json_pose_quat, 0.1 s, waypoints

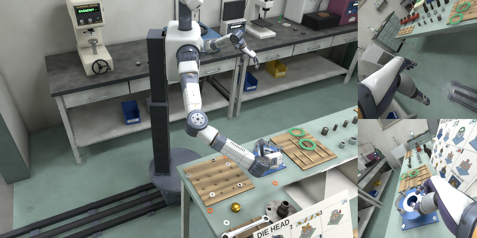R 470 -500 931, -3 86 -51, 100 3 -1, 14, tips 16 27 124, 15 67 125, 6 43 74, -10 40 66, -22 39 59. L 477 244 1015, 0 0 -100, -97 26 0, 96, tips 15 12 123, 21 -106 124, 4 -106 125, -13 -107 122, -28 -104 102. Base. Camera 72 -1501 1906, -3 79 -61, 100 3 -1
{"right": {"position": [0.470, -0.500, 0.931], "rotation": [0.359, -0.607, -0.622, -0.340], "gripper": 0.014, "thumb": [0.016, 0.027, 0.124], "index": [0.015, 0.067, 0.125], "middle": [0.006, 0.043, 0.074], "ring": [-0.010, 0.040, 0.066], "little": [-0.022, 0.039, 0.059]}, "left": {"position": [0.477, 0.244, 1.015], "rotation": [0.001, 0.610, -0.792, -0.001], "gripper": 0.096, "thumb": [0.015, 0.012, 0.123], "index": [0.021, -0.106, 0.124], "middle": [0.004, -0.106, 0.125], "ring": [-0.013, -0.107, 0.122], "little": [-0.028, -0.104, 0.102]}, "base": [0.000, 0.000, 0.000]}

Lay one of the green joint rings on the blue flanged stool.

{"right": {"position": [0.471, -0.500, 0.940], "rotation": [0.361, -0.609, -0.621, -0.337], "index": [0.016, 0.067, 0.125], "middle": [0.006, 0.044, 0.074]}, "left": {"position": [0.477, 0.244, 1.016], "rotation": [0.001, 0.609, -0.794, -0.002]}}
